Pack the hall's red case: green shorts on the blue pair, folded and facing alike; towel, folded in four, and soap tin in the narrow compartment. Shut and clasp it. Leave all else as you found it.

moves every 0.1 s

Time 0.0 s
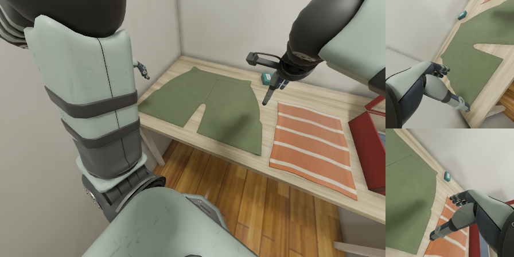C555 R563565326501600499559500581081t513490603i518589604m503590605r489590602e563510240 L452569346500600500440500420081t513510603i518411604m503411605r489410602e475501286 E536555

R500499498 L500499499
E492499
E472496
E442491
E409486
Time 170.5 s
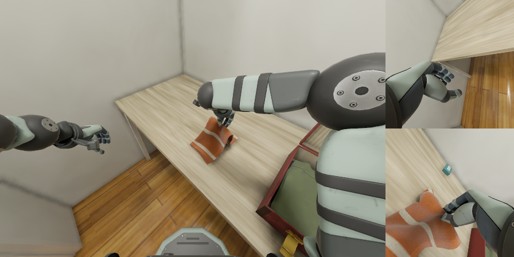C546 R535594348501600502566498575003t512527605i518541605m504543606r489539602e552519279 L426588313500600500508500400031t513482604i518439605m503439605r489439603e383541242 E500546

R508468495502494498500
R508469495502494498500
R508468495502493498500
R508468495503493498500
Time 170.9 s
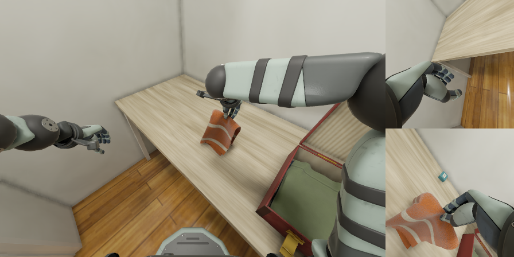C546 R538581347504600505559494581003t512527605i519541605m504543607r489539602e555513272 L426588313500600500508500400031t513482604i518439605m503439605r489439603e383541242 E500546

R507469495503494498500
R505479496502496499500
R503490498
hold
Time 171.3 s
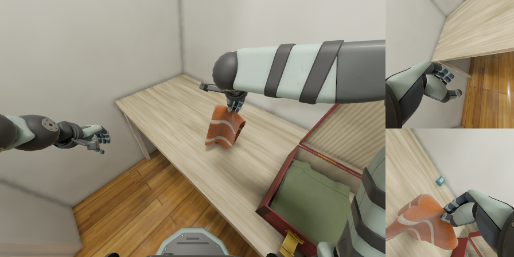C546 R539574346505600507555491583003t512527605i519542605m504543607r489539602e558510267 L426588313500600500508500400031t513482604i518439605m503439605r489439603e383541242 E500546

hold
hold
hold
R501500498
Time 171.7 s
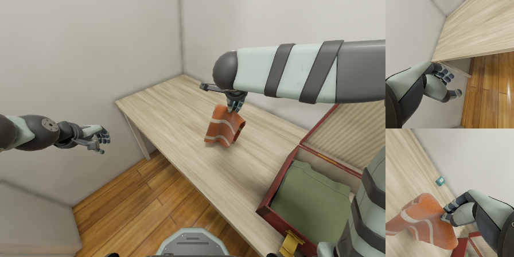C546 R539574346505600507555491583003t512527605i519542605m504543607r489539602e558510267 L426588313500600500508500400031t513482604i518439605m503439605r489439603e383541242 E500546

R502501499
hold
hold
hold
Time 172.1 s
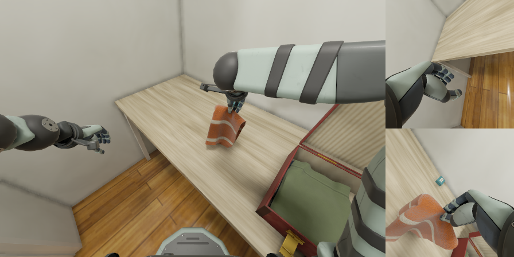C546 R540574346505600507555491583003t512527605i519542605m504543607r489539602e558510267 L426588313500600500508500400031t513482604i518439605m503439605r489439603e383541242 E500546

hold
hold
hold
hold
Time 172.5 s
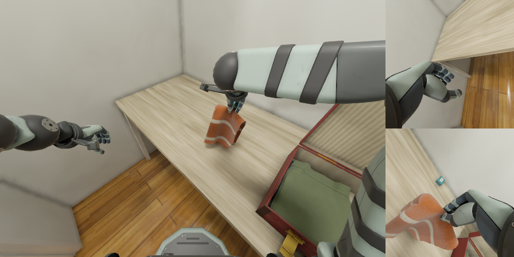C546 R540574346505600507555491583003t512527605i519542605m504543607r489539602e558510267 L426588313500600500508500400031t513482604i518439605m503439605r489439603e383541242 E500546

hold
hold
hold
hold
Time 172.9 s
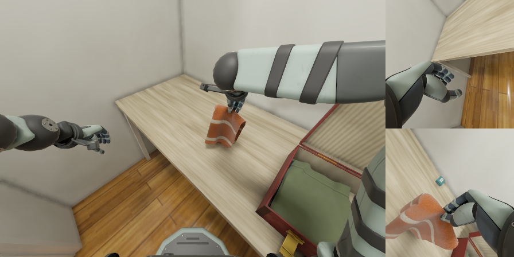C546 R540574346505600507555491583003t512527605i519542605m504543607r489539602e558510267 L426588313500600500508500400031t513482604i518439605m503439605r489439603e383541242 E500546

hold
hold
hold
hold
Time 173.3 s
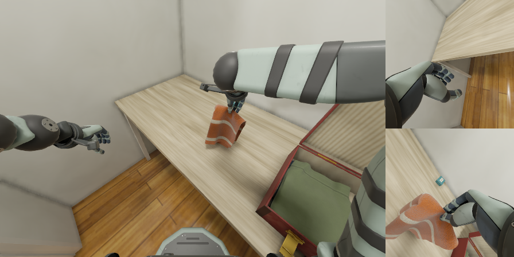C546 R540574346505600507555491583003t512527605i519542605m504543607r489539602e558510267 L426588313500600500508500400031t513482604i518439605m503439605r489439603e383541242 E500546

hold
hold
hold
hold
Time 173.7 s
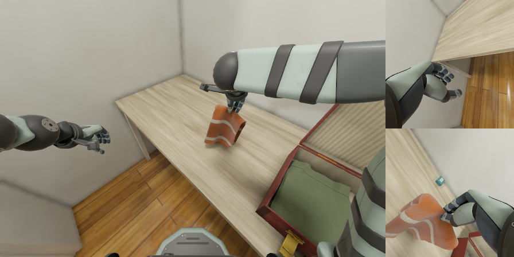C546 R540574346505600507555491583003t512527605i519542605m504543607r489539602e558510267 L426588313500600500508500400031t513482604i518439605m503439605r489439603e383541242 E500546

hold
hold
hold
hold
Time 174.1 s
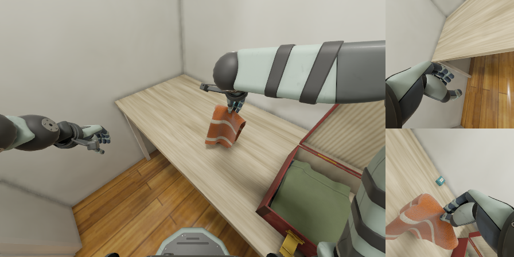C546 R540574346505600507555491583003t512527605i519542605m504543607r489539602e558510267 L426588313500600500508500400031t513482604i518439605m503439605r489439603e383541242 E500546

hold
hold
hold
hold
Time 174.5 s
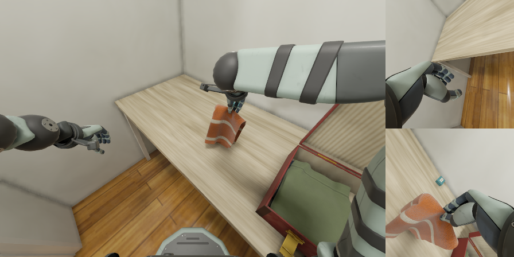C546 R540574346505600507555491583003t512527605i519542605m504543607r489539602e558510267 L426588313500600500508500400031t513482604i518439605m503439605r489439603e383541242 E500546

hold
hold
hold
hold
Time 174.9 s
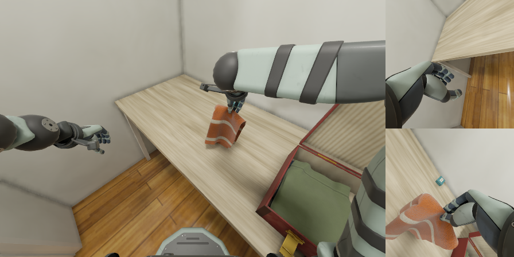C546 R540574346505600507555491583003t512527605i519542605m504543607r489539602e558510267 L426588313500600500508500400031t513482604i518439605m503439605r489439603e383541242 E500546

hold
hold
R508493497501493500500e518499496
R515488495501486500500
R519485493502482500500
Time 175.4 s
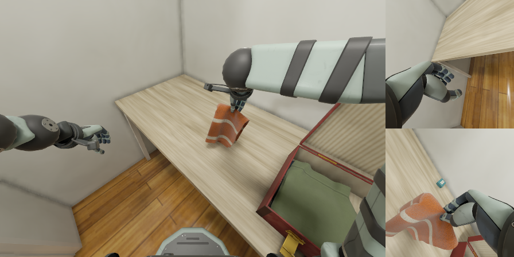C546 R542572345504600508547491588003t513527605i519542605m504543607r489538602e565509264 L426589313500600500508500400031t513482604i518439605m503439605r489439603e383541242 E500546

R519485492502482500500
R518485493502482500500
R517486494502483500500
R517486494503483500500e538509486
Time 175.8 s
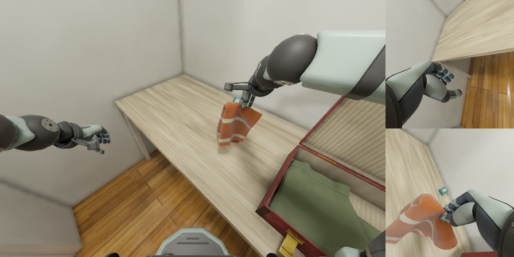C546 R549566343502599512524488596002t514527605i519542606m504543607r489538602e580510257 L426588313500600500508500400031t513482604i518439605m503439605r489439603e383541242 E500546

R518485494502483500500e540515490
R518485494502482500500e539519492
R519485494502482500500e536520493
R518485494502482500500e532521494
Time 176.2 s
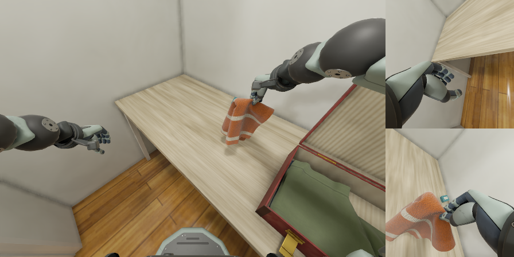C546 R556560341499599515499485599002t515528605i519543606m504543606r489538602e596517252 L426588313500600500508500400031t513482604i518439605m503439605r489439603e382541242 E500546

R518485494502483499500e528521495
R518485494502483499500e524521497
R517486494502484500500e520518498
R511491496501489500500e512511499
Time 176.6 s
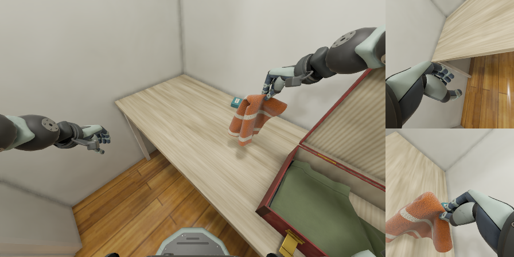C546 R563555339496599516478483596002t516528605i519543606m504542606r489538602e606525250 L426588313500600500508500400031t513482604i518439605m503439605r489439603e383541242 E500546

hold
hold
hold
hold
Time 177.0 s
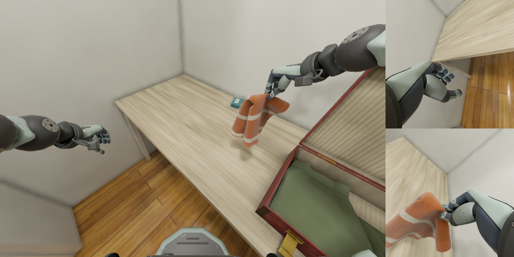C546 R564554339495599516472483594002t516528605i519543606m504542606r489538602e607526250 L426589313500600500508500400031t513482604i518439605m503439605r489439603e382541242 E500546

hold
hold
R500499499501500500500
B500500495
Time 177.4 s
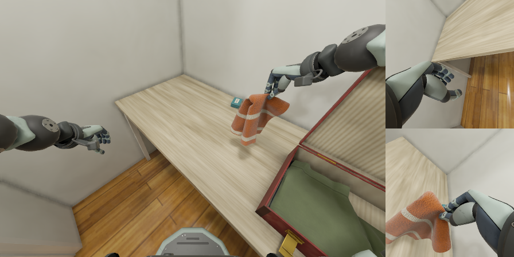C546 R564554339495598517472483594002t516528605i519543606m504542606r489538602e607526250 L426589313500600500508500400031t513482604i518439605m503439605r489439603e382541242 E500546

B500500487
B499501477
B498501468
B498501459
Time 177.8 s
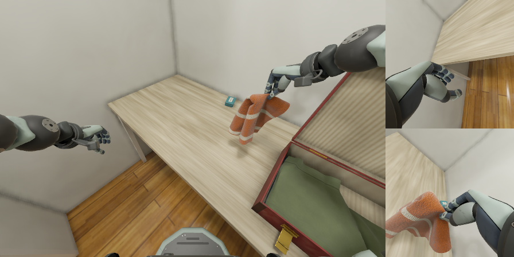C546 R564554339495598517472482594002t516528605i519543606m504542606r489538602e607526250 L426589313500600500508500400031t513482604i518439605m503439605r489439603e382541242 E500546

B498501451
B498502443
B498502436
B497502430
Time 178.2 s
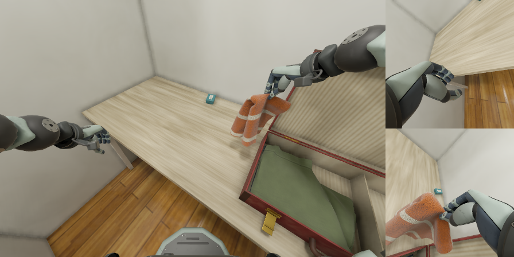C546 R564554339495598517472482594002t515528605i519543606m504543607r489538602e607526250 L426589313500600500508500400031t513482604i518439605m503439605r489439603e382541242 E500546

B497502425
B497502420
B497503417
Rm501485491 B497503415
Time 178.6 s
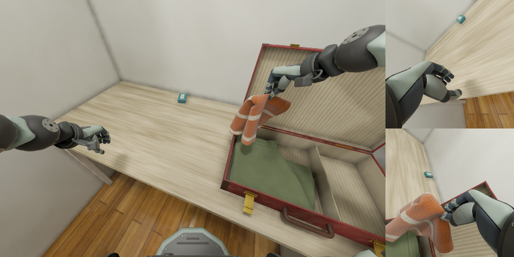C546 R564554339495598517472482594002t514528605i519543606m504543607r489538602e607526250 L426588313500600500508500400031t513482604i518439605m503439605r489439603e382541242 E500546

B497503414
B497502415
B496502416
B497502419
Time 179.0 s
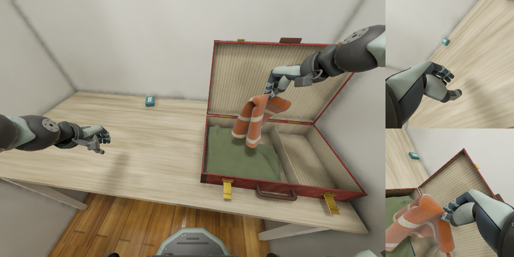C546 R564554339495598517472482594002t513528605i519543606m503543607r489538602e607526250 L426589313500600500508500400031t513482604i518439605m503439605r489439603e382541242 E500546

B497502422
B497502427
B497502432
R500499498 B498502438
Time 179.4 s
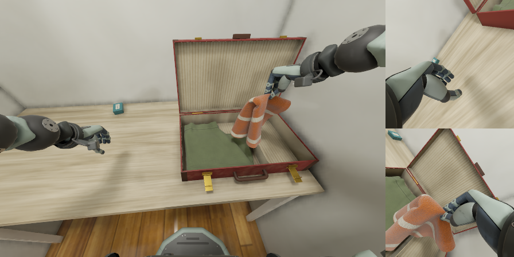C546 R564554339495598517472482594002t512528605i519542606m503543607r489538602e607526250 L426588313500600500508500400031t513482604i518439605m503439605r489439603e382541242 E500546

B498502446
B498501454
B498501463
B499501471
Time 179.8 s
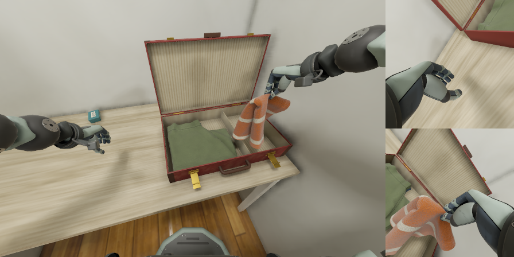C546 R564554339495598517472482594002t512528605i519542606m503543607r489538602e607526250 L426588313500600500508500400031t513482604i518439605m503439605r489439603e382541242 E500546

B499501481
B500500490
hold
hold
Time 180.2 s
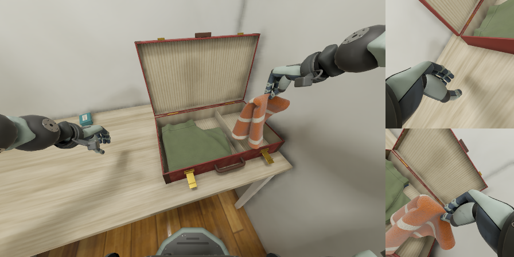C546 R564554339495598517472482594002t511528605i519542606m503543607r489538602e607526250 L426589313500600500508500400031t513482604i518439605m503439605r489439603e382541242 E500546

hold
hold
hold
hold
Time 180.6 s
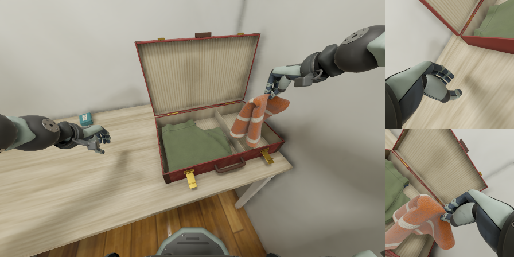C546 R564554339495598517472482594002t511528605i519542606m503543607r489538602e607526250 L426589313500600500508500400031t513482604i518439605m503439605r489439603e382541242 E500546

E489500
E466500
E438500
E423500
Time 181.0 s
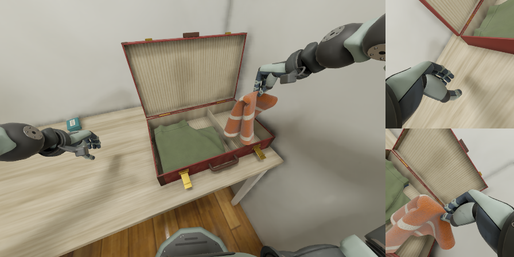C546 R552554345493598516462482591002t511528605i519542606m503543607r489538602e604526261 L417589305500600500518500402031t513482604i518439605m503439605r489439603e381541229 E494546

E430500
hold
hold
hold
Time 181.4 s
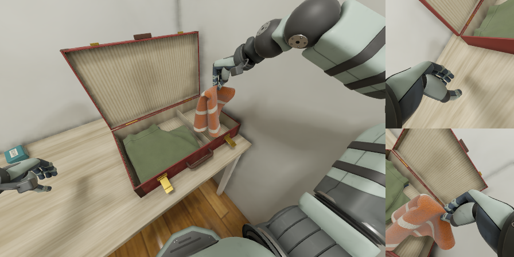C546 R523554354490598514442482579002t511528605i519542606m503543607r489538602e593526284 L401588283500600500541500409031t513482604i518439605m503439605r489439603e384541201 E480546

hold
hold
hold
hold
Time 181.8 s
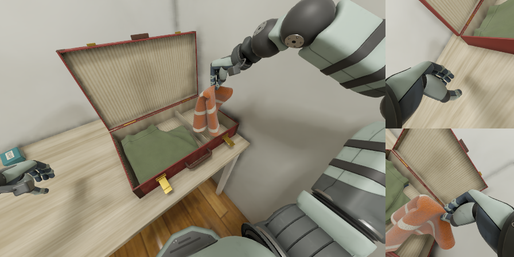C546 R522554354489598514441482579002t511528605i519542606m503543607r489538602e592526285 L400589282500600500542500409031t513482604i518439605m503439605r489439603e384541200 E480546

hold
hold
hold
hold
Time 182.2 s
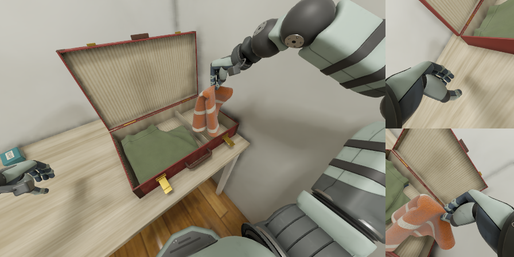C546 R522554354489598514441482579002t511528605i519542606m503543607r489538602e592526285 L400589282500600500542500409031t513482604i518439605m503439605r489439603e384541200 E480546

hold
hold
hold
hold
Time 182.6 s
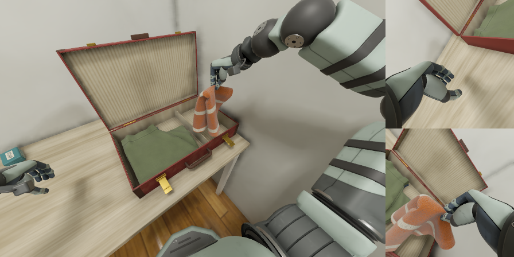C546 R522554354489598514441482579002t511528605i519542606m503543607r489538602e592526285 L400589282500600500542500409031t513482604i518439605m503439605r489439603e384541200 E480546

hold
hold
R494499513
R488499527501500501500
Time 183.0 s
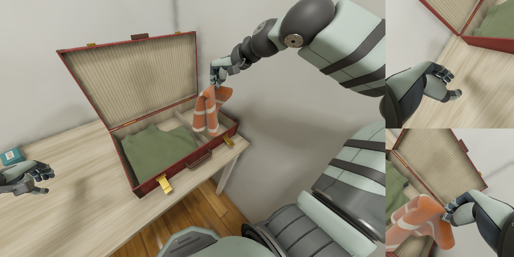C546 R521554356489598514441482579002t511528605i519542606m503543607r489538602e591526286 L400588282500600500542500409031t513482604i518439605m503439605r489439603e384541201 E480546

R485500535
R485500535502500502500
R486499534
R487499533502501502500
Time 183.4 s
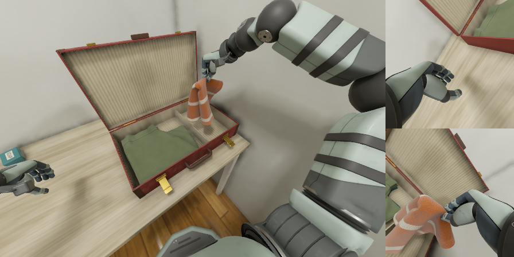C546 R515554370488598516441480578002t511528605i519542606m503543607r489538602e581524293 L400589282500600500542500409031t513482604i518439605m503439605r489439603e384541200 E480546

R486499533502501501500
R486499534502500501500
R485499535502500501500
R486500534502501502500
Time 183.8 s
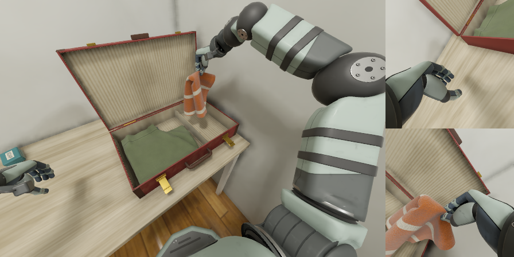C546 R509554383487597518442478578002t511528605i519542606m503543607r489538602e568525300 L400589282500600500542500409031t513482604i518439605m503439605r489439603e384541200 E480546

R487505529
R488509525
R489512524501500501500
R489512524
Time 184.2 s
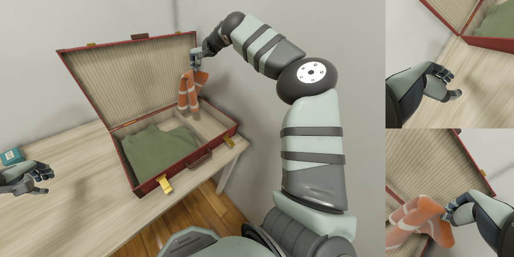C546 R503557397485597520443476578002t511528605i519542606m503544607r489538602e556529306 L400589282500600500542500409031t513482604i518439605m503439605r489439603e384541200 E480546

R489513524
R489513522
R492514515
R496514507
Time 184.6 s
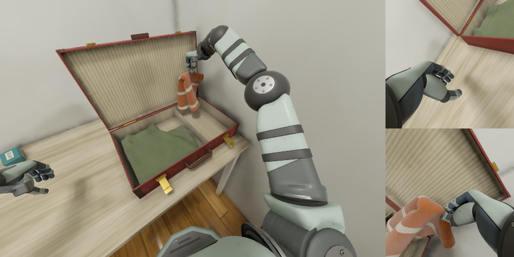C546 R498563405485597520442475578002t511528605i519542606m503544607r489538602e544537311 L400589282500600500542500409031t513482604i518439605m503439605r489439603e384541200 E480546

R499514502
R500514501
R499515502
R499516502499500499500
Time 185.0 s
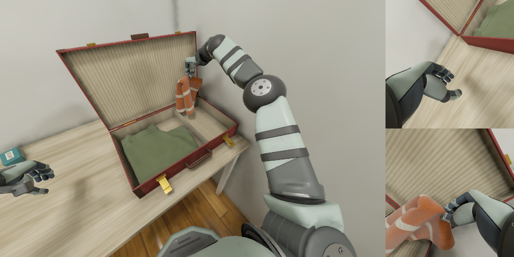C546 R497569407485597520442475578002t511528605i519542606m503544607r489538602e544540313 L400588282500600500542500409031t513482604i518439605m503439605r489439603e384541200 E480546

R500516500
R501514498499500499500
R503514496498500499500
R503514496498500499500
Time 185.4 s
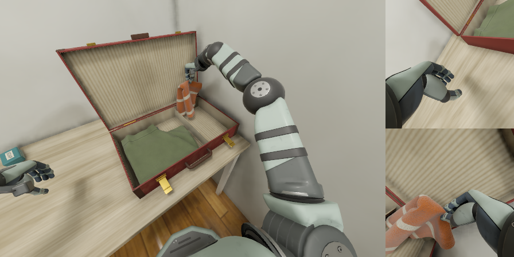C546 R497576407487597518442478578002t511528605i519542606m503544607r489538602e545542314 L400588282500600500542500409031t513482604i518439605m503439605r489439603e384541200 E480546

R505513493498500499500
R507511489499500499500
R509509487499500499500
R509509487499500499500e517500500
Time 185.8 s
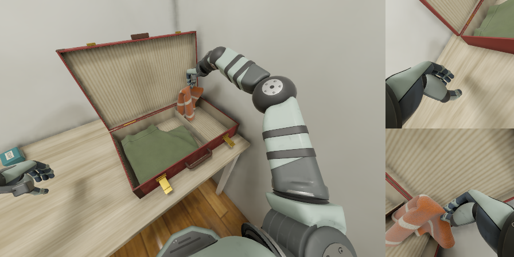C546 R500581404488598516442480579002t511528605i519542606m503543607r489538602e552540313 L400589282500600500542500409031t513482604i518439605m503439605r489439603e384541200 E480546

R509509488498500499500
R508509489
R505505492
hold
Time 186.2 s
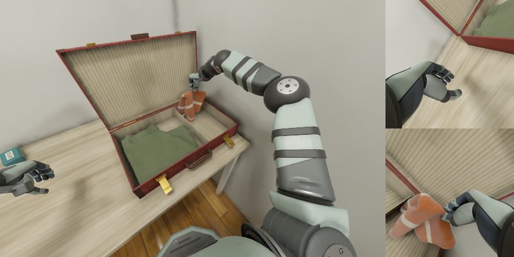C546 R502585400489598514442482579002t511528605i519542606m503543607r489538602e558540313 L400589282500600500542500409031t513482604i518439605m503439605r489439603e384541200 E480546

R501499498
hold
hold
hold
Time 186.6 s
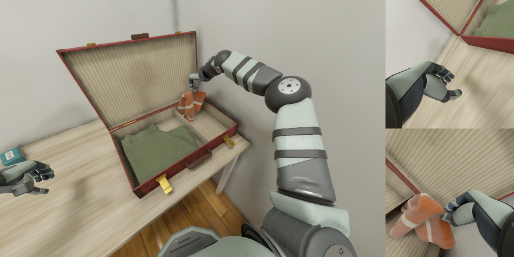C546 R503585400489598514442482579002t511528605i519542606m503543607r489538602e559540313 L400589282500600500542500409031t513482604i518439605m503439605r489439603e384541200 E480546

hold
hold
hold
hold
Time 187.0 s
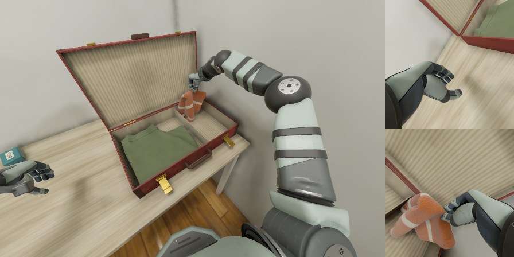C546 R503585400489598514442482579002t511528605i519542606m503543607r489538602e559540313 L400589282500600500542500409031t513482604i518439605m503439605r489439603e384541200 E480546

hold
hold
hold
R506502492499500499500
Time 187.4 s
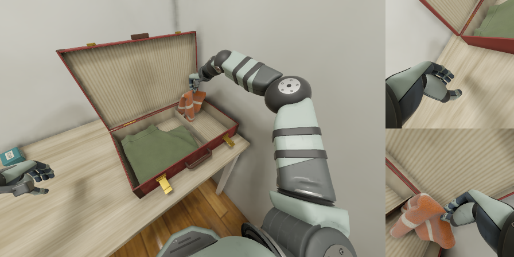C546 R503585400489598514442482579002t511528605i519542606m503543607r489538602e558540313 L400589282500600500542500409031t513482604i518439605m503439605r489439603e384541200 E480546

R511506486498500498500
R514507482497500498500
R514507482497500498500
R513507482497500497500
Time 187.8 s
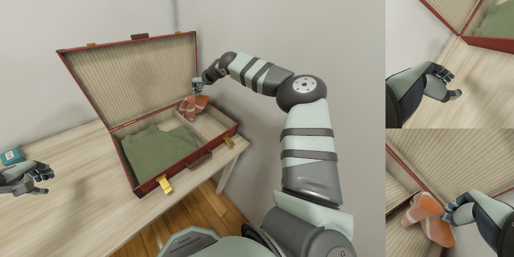C546 R507588394492599510441487580002t511528605i519542605m503543607r489538602e565538311 L400588282500600500542500409031t513482604i518439605m503439605r489439603e384541200 E480546

R512507483497500497500
R513507483497500498500
R513508483497500498500
R513510482496500497500
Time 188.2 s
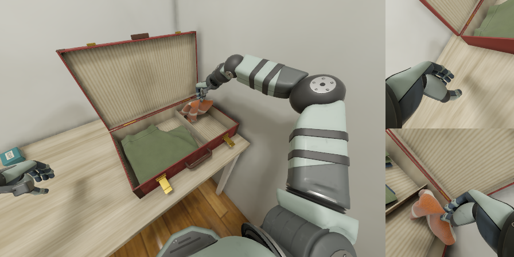C546 R512591388495600507441491580002t511528605i519542605m503543607r489538602e572537308 L400589282500600500542500409031t513482604i518439605m503439605r489439603e384541200 E480546

R512513483495500496500
R512514483494500496500
R512515483494500496500
R512515484494500496500e506504500
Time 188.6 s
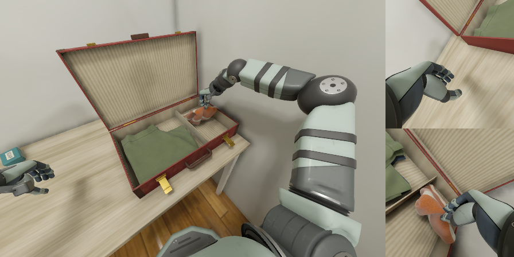C546 R517597380501600499441502581002t511528605i519541605m503543607r489538602e575537307 L400589282500600500542500409031t513482604i518439605m503439605r489439603e384541200 E480546

R512515484494500496500
R512515484494500496500
R512514483495500496500
R512514483495500495500
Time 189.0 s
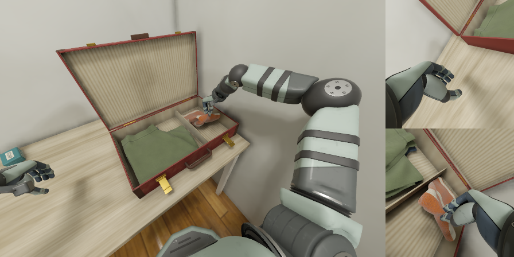C546 R522604373507599491441511580002t511528605i518541605m503543606r489538602e578539306 L400589282500600500542500409031t513482604i518439605m503439605r489439603e384541200 E480546

R511514484495500496500
R507509490496499497500
hold
hold
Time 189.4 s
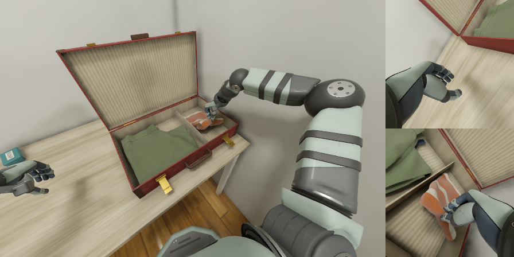C546 R525608369511598486441518579002t511527605i518541605m503543606r489538602e579539306 L400589282500600500542500409031t513482604i518439605m503439605r489439603e384541200 E480546

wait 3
R500499499
hold
hold
R504504494498501499500
R508509489496501497500
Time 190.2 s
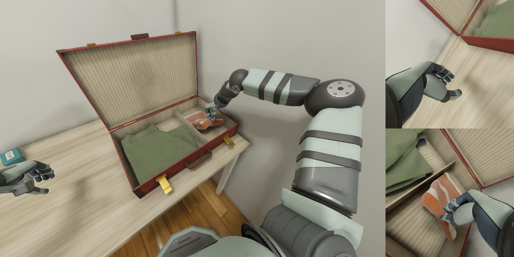C546 R526609367512598484442520579002t511527605i518541605m503543606r489538602e579539306 L400589282500600500542500409031t513482604i518439605m503439605r489439603e384541200 E480546

R510512486495500496500
R510512486495500496500
R510512486495500497500
R510511487495500497500
